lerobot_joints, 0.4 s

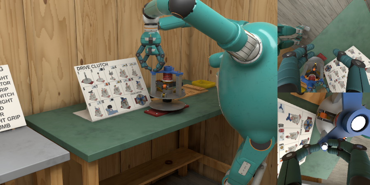R joints 106 38 -86 78 104 -84 -116, 508 -45 226, 0 -1 -100, -100 5 0, 16, tips 0 -17 129, 12 16 131, -12 16 131. L joints 128 78 -105 111 -63 81 71, 408 239 317, 1 0 -100, 95 33 1, 50, tips 0 34 145, 12 -33 147, -12 -33 146. Torso joints 482. Base. Camera -167 1655 604, 39 -88 -26, -91 -41 -1
{"right_j1.pos": 106.4, "right_j2.pos": 37.6, "right_j3.pos": -85.6, "right_j4.pos": 78.4, "right_j5.pos": 104.2, "right_j6.pos": -84.3, "right_j7.pos": -115.5, "right_grip.pos": 13, "right_thumb_x.pos": 0.0, "right_thumb_y.pos": -17.2, "right_thumb_z.pos": 129.4, "right_index_x.pos": 11.5, "right_index_y.pos": 16.5, "right_index_z.pos": 131.1, "right_middle_x.pos": -11.5, "right_middle_y.pos": 16.2, "right_middle_z.pos": 131.2, "left_j1.pos": 127.6, "left_j2.pos": 77.7, "left_j3.pos": -105.2, "left_j4.pos": 111.3, "left_j5.pos": -62.6, "left_j6.pos": 81.0, "left_j7.pos": 70.9, "left_grip.pos": 39, "left_thumb_x.pos": 0.0, "left_thumb_y.pos": 33.7, "left_thumb_z.pos": 145.3, "left_index_x.pos": 11.5, "left_index_y.pos": -32.9, "left_index_z.pos": 146.6, "left_middle_x.pos": -11.5, "left_middle_y.pos": -32.9, "left_middle_z.pos": 146.4, "t1.pos": 481.7, "forward.pos": 0.0, "left.pos": 0.0, "turn_left.pos": 0.0}

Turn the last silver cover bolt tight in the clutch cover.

{"right_j1.pos": 105.1, "right_j2.pos": 37.2, "right_j3.pos": -83.7, "right_j4.pos": 78.3, "right_j5.pos": 102.6, "right_j6.pos": -85.5, "right_j7.pos": -133.0, "right_grip.pos": 13, "right_thumb_x.pos": 0.0, "right_thumb_y.pos": -16.8, "right_thumb_z.pos": 129.5, "right_index_x.pos": 11.5, "right_index_y.pos": 16.2, "right_index_z.pos": 131.0, "right_middle_x.pos": -11.5, "right_middle_y.pos": 16.0, "right_middle_z.pos": 131.1, "left_j1.pos": 127.5, "left_j2.pos": 77.6, "left_j3.pos": -105.3, "left_j4.pos": 111.3, "left_j5.pos": -62.6, "left_j6.pos": 81.0, "left_j7.pos": 70.9, "left_grip.pos": 40, "left_thumb_x.pos": 0.0, "left_thumb_y.pos": 34.0, "left_thumb_z.pos": 145.3, "left_index_x.pos": 11.5, "left_index_y.pos": -33.4, "left_index_z.pos": 146.6, "left_middle_x.pos": -11.5, "left_middle_y.pos": -33.2, "left_middle_z.pos": 146.4, "t1.pos": 481.8, "forward.pos": 0.0, "left.pos": 0.1, "turn_left.pos": 0.0}
